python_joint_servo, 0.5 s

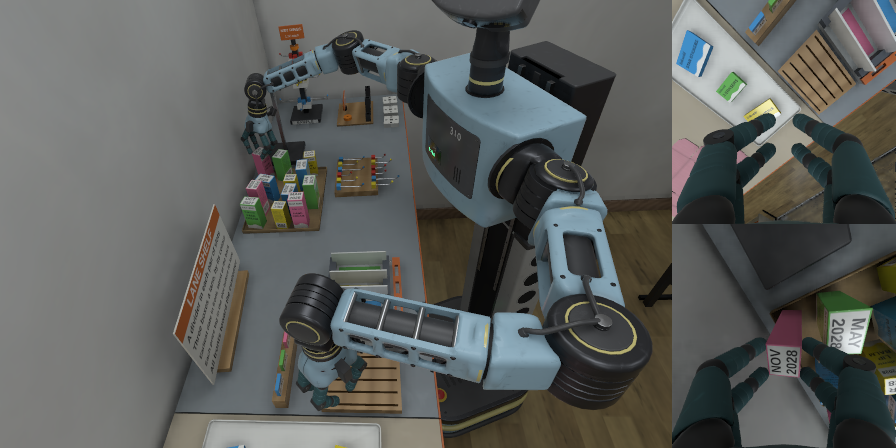R joints 91 80 -106 67 -81 65 33, 476 -594 921, 20 0 -98, -66 73 -13, 34, tips 19 -25 132, 19 26 131, -19 25 131, -19 -25 131. L joints 100 63 -98 100 -85 90 -119, 479 306 1018, 0 0 -100, -92 -40 0, 17, tips 19 16 131, 19 -16 131, -19 -17 131, -19 16 131. Torso joints 726. Base. Camera 490 596 1656, -14 -70 -70, -95 30 -12
right.servo_j([1.590, 1.390, -1.852, 1.176, -1.409, 1.129, 0.579])
right.gripper.move(0.034)
right.move_thumb(0.019, -0.025, 0.132)
right.move_index(0.019, 0.026, 0.131)
right.move_middle(-0.019, 0.025, 0.131)
right.move_ring(-0.019, -0.025, 0.131)
left.servo_j([1.743, 1.102, -1.707, 1.754, -1.490, 1.574, -2.082])
left.gripper.move(0.017)
left.move_thumb(0.019, 0.016, 0.131)
left.move_index(0.019, -0.016, 0.131)
left.move_middle(-0.019, -0.017, 0.131)
left.move_ring(-0.019, 0.016, 0.131)
torso.move(0.726)
base.move(0.000, 0.000, 0.000)

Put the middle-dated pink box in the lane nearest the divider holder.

right.servo_j([1.569, 1.381, -1.858, 1.165, -1.397, 1.105, 0.573])
right.gripper.move(0.016)
right.move_thumb(0.019, -0.016, 0.128)
right.move_index(0.019, 0.012, 0.128)
right.move_middle(-0.019, 0.012, 0.128)
right.move_ring(-0.019, -0.011, 0.127)
left.servo_j([1.743, 1.100, -1.708, 1.752, -1.490, 1.574, -2.082])
left.move_index(0.019, -0.017, 0.131)
left.move_middle(-0.019, -0.016, 0.131)
